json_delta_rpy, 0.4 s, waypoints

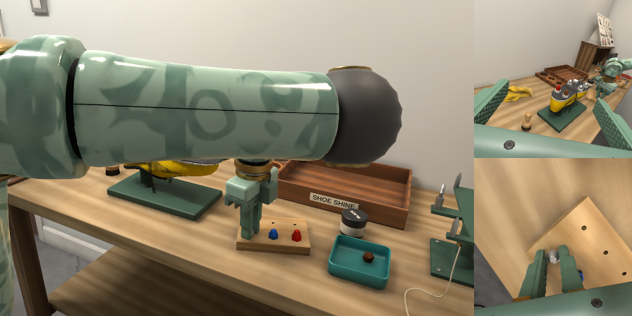R 506 -246 793, 1 0 -100, 100 0 1, 17. L 348 336 1055, 75 -65 -7, -65 -76 -1, 110. Base. Camera -1 -551 1189, 76 52 -38, 57 -82 3

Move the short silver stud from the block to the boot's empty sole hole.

{"right": {"position": {"x": 1.2, "y": 3.5, "z": 42.8}, "rotation": {"roll": 0.0, "pitch": 0.0, "yaw": 6.3}, "grip": 0.00}, "left": {"position": {"x": 0.1, "y": 0.1, "z": 0.0}}, "base": {"forward": 0.0, "left": 0.1, "turn_left": 0.0}}
